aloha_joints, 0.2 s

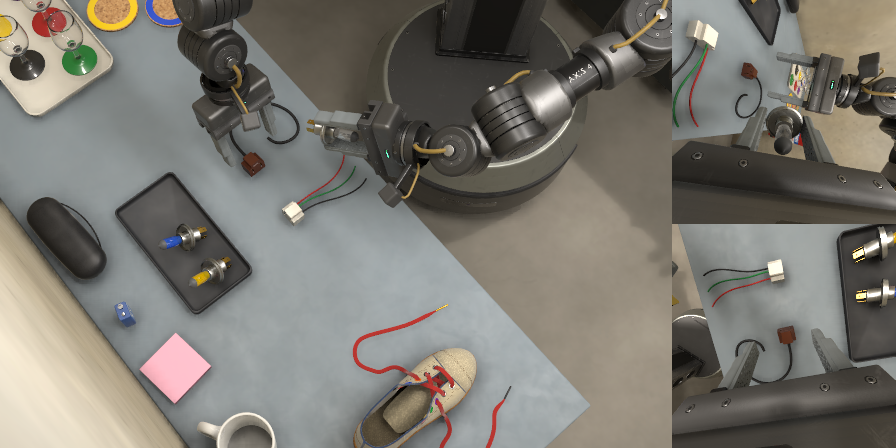R joints -46 129 19 101 -34 19 89, 534 -451 86, 21 19 -96, 73 -69 2, 72. L joints 83 -21 -89 38 -32 39 139, 534 -328 148, -24 -90 -37, -28 -30 91, 45. Torso joints 666. Camera 1115 -280 1327, -35 -2 -94, -9 100 1
[1.440, -0.360, -1.550, 0.664, -0.567, 0.676, 2.433, 0.41, -0.806, 2.251, 0.334, 1.771, -0.600, 0.328, 1.560, 0.65, 0.666]

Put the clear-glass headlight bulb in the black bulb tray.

[1.441, -0.360, -1.550, 0.664, -0.567, 0.675, 2.433, 0.28, -0.652, 2.221, 0.323, 1.819, -0.619, 0.403, 1.448, 0.65, 0.666]
